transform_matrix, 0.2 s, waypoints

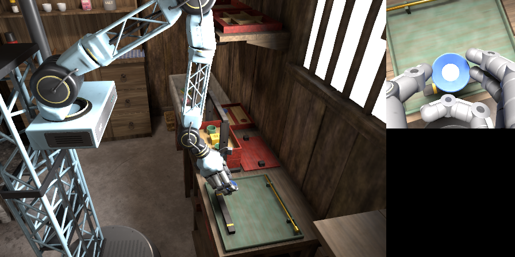R 621 -43 134, 55 -10 -83, -18 -98 0, 57, tips 0 -41 176, 30 31 178, 0 40 179, -30 -25 126. Base. Camera 448 -827 937, 4 83 -56, 100 -5 -1
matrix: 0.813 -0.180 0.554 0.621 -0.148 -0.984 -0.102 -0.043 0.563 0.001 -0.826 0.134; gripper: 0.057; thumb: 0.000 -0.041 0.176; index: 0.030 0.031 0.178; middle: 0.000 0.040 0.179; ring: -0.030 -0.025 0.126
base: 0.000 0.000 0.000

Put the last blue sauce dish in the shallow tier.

matrix: 0.818 -0.180 0.546 0.575 -0.149 -0.984 -0.101 0.030 0.556 0.001 -0.831 0.194; gripper: 0.042; thumb: 0.000 -0.036 0.176; middle: 0.000 0.033 0.177; ring: -0.030 -0.025 0.127
base: 0.000 0.000 0.001
